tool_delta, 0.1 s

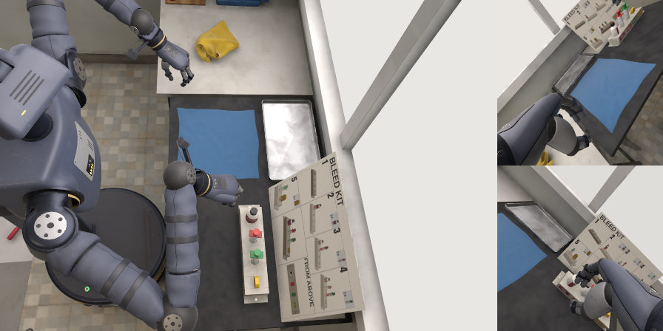R 35 984 394, 3 100 -1, 98 -3 21, 30, tips 15 24 124, 23 69 125, 6 70 125, -10 41 66, -22 39 59. L -128 1037 826, 3 100 -1, -94 3 33, 30, tips 15 -25 124, 24 -69 125, 6 -69 125, -10 -40 66, -21 -39 59. Base. Camera 1995, 10 89 44, 99 -11 0

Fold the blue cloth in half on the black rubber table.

R549486499499501498499t500499499i500499500m500501500r500500500l500500499 L507494519501500499501t500500500i500500501m500500500r500500500l500500500 B500500500
